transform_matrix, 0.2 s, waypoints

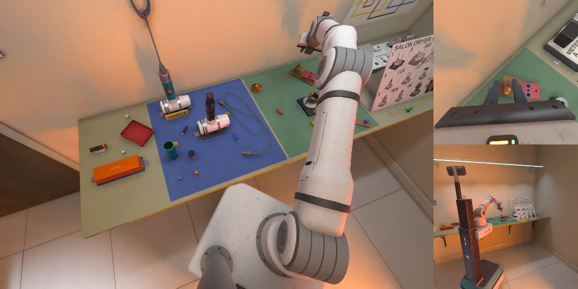R 911 173 145, 58 7 -81, 13 -99 0, 27. Base. Head 28 63. Camera -20 179 739, 40 21 -89, 47 -88 0
matrix: 0.805 0.127 0.580 0.911 0.104 -0.992 0.073 0.173 0.584 0.001 -0.811 0.145; gripper: 0.027
base: 0.000 0.000 0.000
head: 0.484 1.099

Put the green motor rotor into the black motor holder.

matrix: 0.805 0.128 0.580 0.910 0.104 -0.992 0.074 0.173 0.584 0.001 -0.812 0.134
